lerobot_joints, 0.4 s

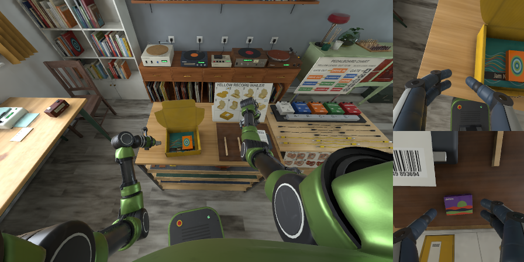R joints 20 38 53 -39 -83 -100, 639 -500 52, 0 0 -100, 15 99 0, 81, tips 0 -50 146, 12 49 146, -12 49 147. L joints 6 4 113 44 -98 86, 555 182 127, 41 -3 -91, -7 -100 0, 25, tips 0 22 145, 12 -21 146, -12 -20 147. Torso joints 697. Base. Head -10 54. Camera 107 -13 833, 58 -10 -81, -17 -99 0
{"right_j1.pos": 20.2, "right_j2.pos": 38.0, "right_j3.pos": 53.4, "right_j4.pos": -39.4, "right_j5.pos": -83.3, "right_j6.pos": -99.8, "right_grip.pos": 64, "right_thumb_x.pos": 0.0, "right_thumb_y.pos": -49.7, "right_thumb_z.pos": 145.5, "right_index_x.pos": 11.5, "right_index_y.pos": 48.5, "right_index_z.pos": 146.4, "right_middle_x.pos": -11.5, "right_middle_y.pos": 48.5, "right_middle_z.pos": 146.6, "left_j1.pos": 5.8, "left_j2.pos": 4.3, "left_j3.pos": 113.1, "left_j4.pos": 44.0, "left_j5.pos": -98.1, "left_j6.pos": 85.6, "left_grip.pos": 20, "left_thumb_x.pos": 0.0, "left_thumb_y.pos": 21.8, "left_thumb_z.pos": 145.5, "left_index_x.pos": 11.5, "left_index_y.pos": -20.6, "left_index_z.pos": 146.3, "left_middle_x.pos": -11.5, "left_middle_y.pos": -20.4, "left_middle_z.pos": 146.7, "t1.pos": 697.1, "forward.pos": 0.0, "left.pos": 0.0, "turn_left.pos": 0.0, "pan.pos": -9.9, "tilt.pos": 53.9}

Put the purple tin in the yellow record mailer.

{"right_j1.pos": 20.1, "right_j2.pos": 38.7, "right_j3.pos": 47.7, "right_j4.pos": -39.9, "right_j5.pos": -79.5, "right_j6.pos": -96.5, "right_grip.pos": 64, "right_thumb_x.pos": 0.0, "right_thumb_y.pos": -49.9, "right_thumb_z.pos": 145.5, "right_index_x.pos": 11.5, "right_index_y.pos": 48.8, "right_index_z.pos": 146.4, "right_middle_x.pos": -11.5, "right_middle_y.pos": 48.8, "right_middle_z.pos": 146.6, "left_j1.pos": 5.8, "left_j2.pos": 4.3, "left_j3.pos": 113.1, "left_j4.pos": 44.0, "left_j5.pos": -98.1, "left_j6.pos": 85.6, "left_grip.pos": 20, "left_thumb_x.pos": 0.0, "left_thumb_y.pos": 21.7, "left_thumb_z.pos": 145.5, "left_index_x.pos": 11.5, "left_index_y.pos": -21.3, "left_index_z.pos": 146.2, "left_middle_x.pos": -11.5, "left_middle_y.pos": -20.1, "left_middle_z.pos": 146.8, "t1.pos": 697.1, "forward.pos": 0.0, "left.pos": 0.0, "turn_left.pos": 0.0, "pan.pos": -9.9, "tilt.pos": 53.9}
